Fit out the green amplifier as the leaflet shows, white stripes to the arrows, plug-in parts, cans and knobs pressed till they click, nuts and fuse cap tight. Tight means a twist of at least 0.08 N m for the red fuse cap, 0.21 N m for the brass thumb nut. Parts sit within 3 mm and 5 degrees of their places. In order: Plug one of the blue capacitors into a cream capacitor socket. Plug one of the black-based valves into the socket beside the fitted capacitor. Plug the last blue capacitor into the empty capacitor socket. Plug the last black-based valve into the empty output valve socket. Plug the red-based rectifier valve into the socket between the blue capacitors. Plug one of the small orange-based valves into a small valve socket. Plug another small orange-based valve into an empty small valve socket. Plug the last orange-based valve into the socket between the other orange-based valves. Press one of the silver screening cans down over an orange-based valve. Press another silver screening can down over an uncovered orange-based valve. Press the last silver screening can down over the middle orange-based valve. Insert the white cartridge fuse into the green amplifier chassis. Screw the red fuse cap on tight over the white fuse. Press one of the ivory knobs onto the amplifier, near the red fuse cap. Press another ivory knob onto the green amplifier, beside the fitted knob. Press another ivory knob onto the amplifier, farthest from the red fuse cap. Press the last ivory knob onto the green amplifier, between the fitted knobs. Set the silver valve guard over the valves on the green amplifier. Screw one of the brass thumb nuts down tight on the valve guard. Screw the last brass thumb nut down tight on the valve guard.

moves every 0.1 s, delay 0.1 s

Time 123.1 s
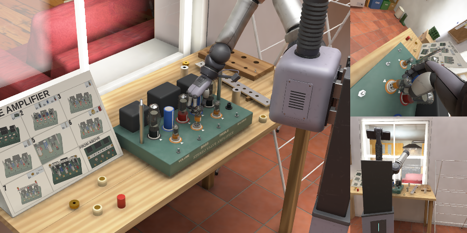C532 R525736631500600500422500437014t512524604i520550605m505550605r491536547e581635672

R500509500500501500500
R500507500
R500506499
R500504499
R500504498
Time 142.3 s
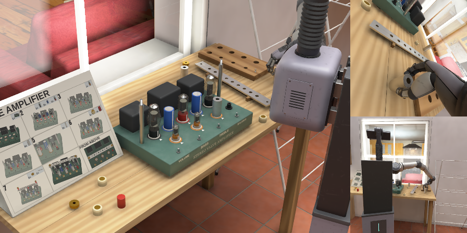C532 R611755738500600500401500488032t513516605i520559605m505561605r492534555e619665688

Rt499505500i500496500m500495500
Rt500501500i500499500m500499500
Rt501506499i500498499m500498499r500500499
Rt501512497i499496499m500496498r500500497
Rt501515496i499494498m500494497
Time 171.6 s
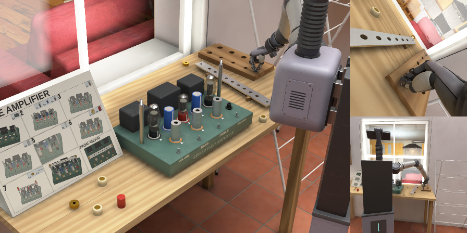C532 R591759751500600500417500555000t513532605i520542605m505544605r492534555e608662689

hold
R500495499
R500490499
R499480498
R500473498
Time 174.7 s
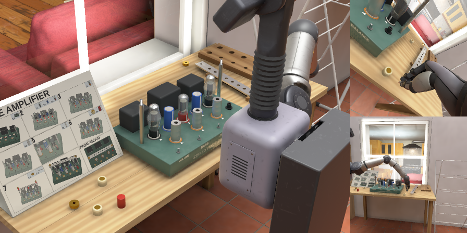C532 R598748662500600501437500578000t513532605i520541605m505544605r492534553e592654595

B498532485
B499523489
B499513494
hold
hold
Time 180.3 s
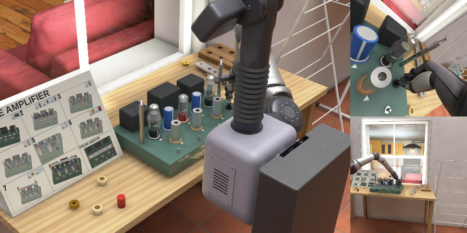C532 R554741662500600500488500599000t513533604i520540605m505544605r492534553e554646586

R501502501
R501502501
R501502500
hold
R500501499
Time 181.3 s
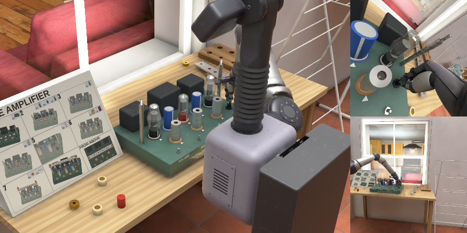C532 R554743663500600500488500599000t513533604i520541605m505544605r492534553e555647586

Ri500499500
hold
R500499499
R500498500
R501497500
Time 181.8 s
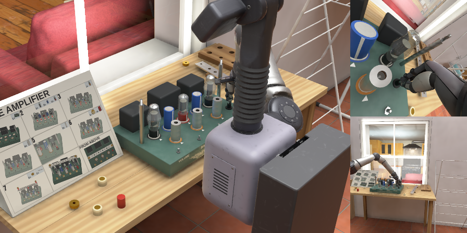C532 R555743663500600500488500599000t513533604i520541605m505544605r492534553e555647586

hold
R501498500
hold
hold
hold
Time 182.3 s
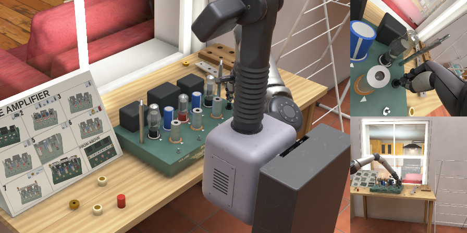C532 R555742663500600500488500599000t513533604i520541605m505544605r492534553e554647586

hold
R501499498
hold
hold
R501499498
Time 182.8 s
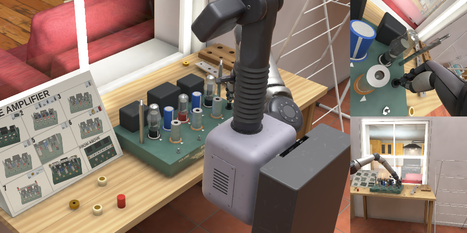C532 R555742663500600500488500599000t513533604i520541605m505544605r492534553e555647586

hold
hold
hold
R499499498
R499499497
hold
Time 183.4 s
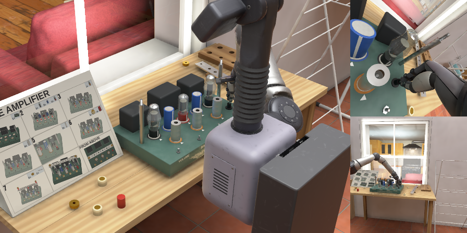C532 R555742663500600500488500599000t513533604i520541605m505544605r492534553e555647586

R499498497
hold
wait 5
R499500499
hold
hold
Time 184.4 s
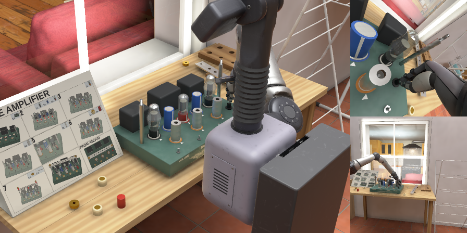C532 R555742662500600500488500599000t513533604i520541605m505544605r492534553e556646586

R500500499
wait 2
R500500498
Re501500500
hold
R499500499
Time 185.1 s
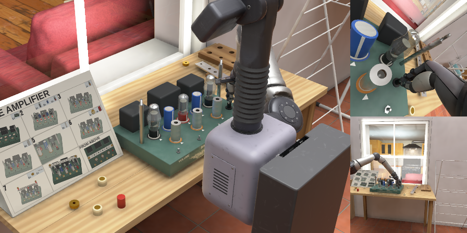C532 R555743662500600500488500599000t513533604i520541605m505544605r492534553e556646586

hold
hold
R499501499
hold
R500501499
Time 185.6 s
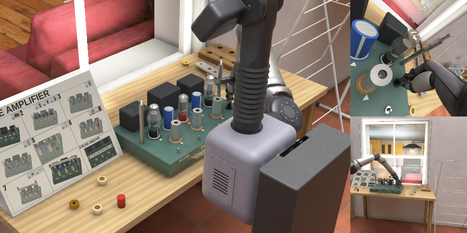C532 R555743662500600500488500599000t513533604i520541605m505544605r492534553e556647587

Rm500499500
hold
hold
hold
R500498499
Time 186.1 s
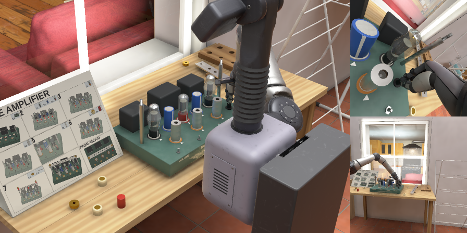C532 R555743662500600500488500599000t513533604i520541605m505543605r492534553e556647587

hold
R500497499
R501497499
R501498499
hold
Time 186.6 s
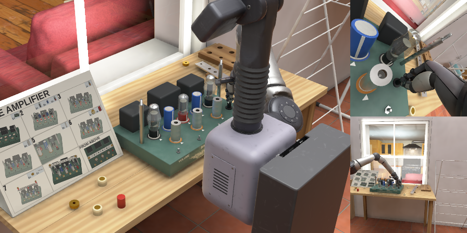C532 R555743662500600500488500599000t513533604i520541605m505543605r492534553e556647587

R500500499
R500501499
hold
R500501499
hold
R500501498
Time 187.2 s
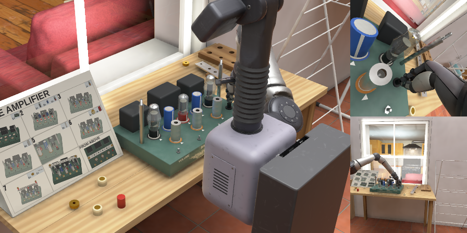C532 R555743662500600500488500599000t513533604i520541605m505543605r492534553e556647587

hold
hold
hold
R499499499
hold
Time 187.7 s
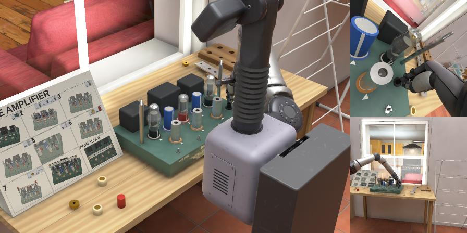C532 R555744662500600500488500599000t513533604i520541605m505543605r492534553e557647587

hold
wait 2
R499500499
R499500500
hold
R499500500
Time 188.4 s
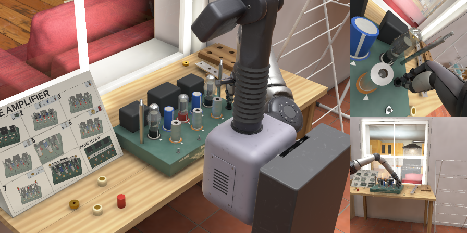C532 R555744662500600500488500599000t513533604i520541605m505543605r492534553e557648587

R499501499
hold
R500501499
hold
hold
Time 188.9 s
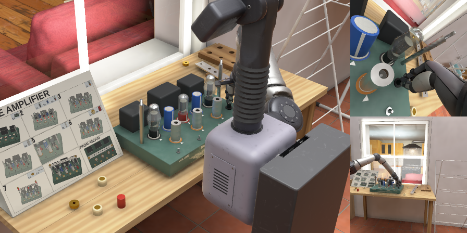C532 R555745663500600500488500599000t513533604i520541605m505543605r492534553e557648587

hold
hold
hold
R499500499
R499501499
hold
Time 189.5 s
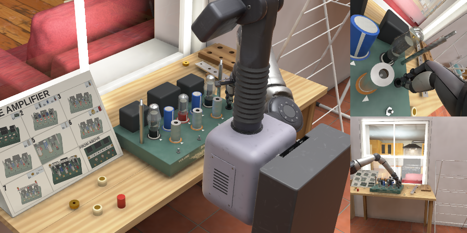C532 R555745663500600500488500599000t513533604i520541605m505543605r492534553e557648587

Ri500498499
R500500499
hold
hold
hold
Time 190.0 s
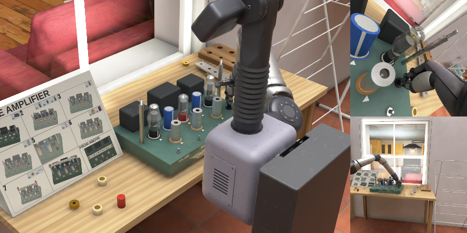C532 R555746663500600500488500599000t513533604i520539604m505543605r492534553e557649588

hold
Rt500499500i500503501m500502500
Rt500496500i500508501m501506500r500500501
Rt500494500i500511501m500508500r500500502
Ri501512501m500508501
Ri500509500m500506501
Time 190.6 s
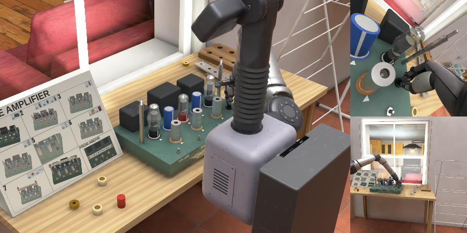C532 R555746663500600500488500599007t513529604i520547605m505549605r492534555e557649588

Ri500503500m500502500
hold
Ri500499500m500499500
hold
hold
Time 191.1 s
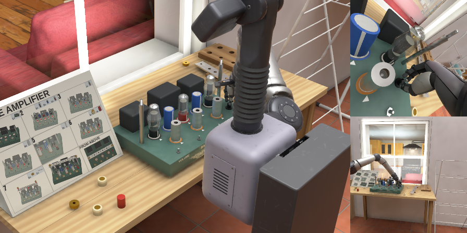C532 R555746663500600500488500599012t513527604i520552605m505552605r492534555e557649588

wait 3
R500497498t500491500i500508500m500509500
R500493498501500500500t500482500i500517500m500517500
R499483498i500516500m500516500
R499472499
R500461498
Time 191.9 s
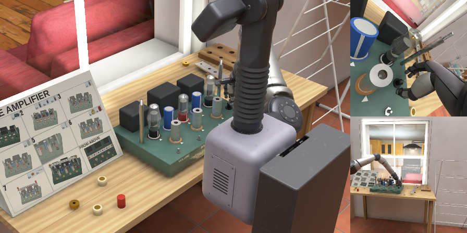C532 R555743663500600501488499599044t513512604i520568605m505568605r492534555e558647587

R500453498
R500449498
R500448498e473483481
R500452498
R500459498
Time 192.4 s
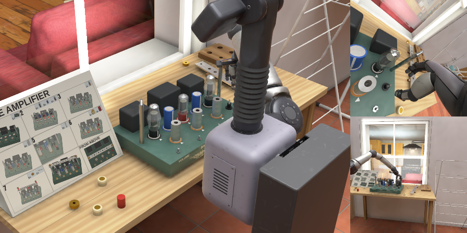C532 R555724663500600501488499599048t513509604i520569605m505570605r492534555e548639580

R500470499
R500481499
R500490499
hold
hold
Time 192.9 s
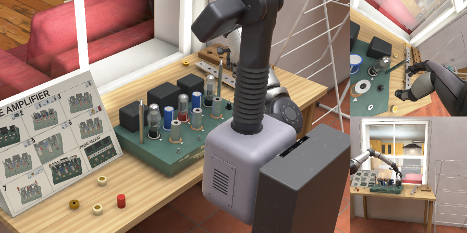C532 R555714663500600501488499599048t513509604i520569605m505570605r492534555e543635576

R500499499
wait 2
Rt500499500i500501500m500499500
Rt500495501i498506501m499490496
Rt500488501i496513501m499475483
Rt500484499i495516499m500471468
Rt500486498i494512497m501479466
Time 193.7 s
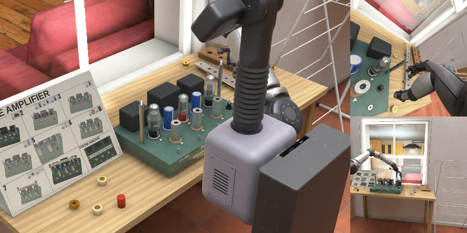C532 R555714663500600501488499599052t513501605i518580607m504550594r492534555e543635576

Rt500491498
hold
Rm500500495
Ri500503499
hold
